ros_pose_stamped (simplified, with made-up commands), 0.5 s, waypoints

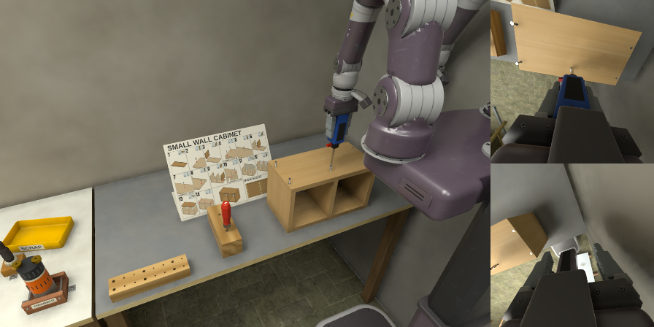R 380 -275 1178, -1 0 -100, -20 -98 0, 80. L 362 93 1165, -1 -1 -100, 0 -100 1, 46. Base. Camera -354 691 1659, 77 -29 -57, -37 -93 -2
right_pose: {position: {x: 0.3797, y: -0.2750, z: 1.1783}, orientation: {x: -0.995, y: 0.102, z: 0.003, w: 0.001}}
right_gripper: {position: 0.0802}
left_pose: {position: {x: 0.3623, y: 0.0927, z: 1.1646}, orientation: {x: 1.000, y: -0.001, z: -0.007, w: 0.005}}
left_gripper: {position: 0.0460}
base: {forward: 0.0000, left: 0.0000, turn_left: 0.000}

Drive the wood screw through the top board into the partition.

right_pose: {position: {x: 0.3803, y: -0.2747, z: 1.1777}, orientation: {x: -0.995, y: 0.102, z: 0.003, w: 0.001}}
left_pose: {position: {x: 0.3607, y: 0.0931, z: 1.2045}, orientation: {x: 1.000, y: -0.001, z: -0.015, w: 0.003}}
left_gripper: {position: 0.0365}
base: {forward: -0.0001, left: 0.0002, turn_left: 0.000}
